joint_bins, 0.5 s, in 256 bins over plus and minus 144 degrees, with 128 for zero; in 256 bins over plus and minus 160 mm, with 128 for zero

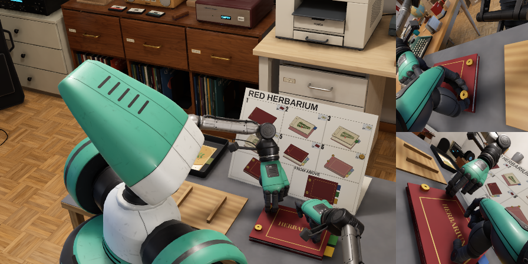R joints 67 31 -76 81 108 -39 -54, 535 38 29, 7 34 -94, 18 92 34, 33, tips 16 12 108, 16 78 108, 6 44 75, -10 40 66, -22 39 60. L joints 85 43 -92 75 122 -75 -92, 504 164 34, 1 0 -100, 42 91 0, 13, tips 16 -34 124, 24 -63 125, 6 -61 125, -10 -41 57, -21 -40 52. Torso joints 237. Base. Camera -260 -785 1131, 41 72 -56, 84 -53 -7

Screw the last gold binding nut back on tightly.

128 128 128 128 128 128 128 102 128 128 128 128 128 128 128 128 128 128 128 128 128 128 128 130 114 125 113 122 107 95 0 127 133 130 128 126 129 128 125 129 128 126 126 128 127 127 128 128 128 128
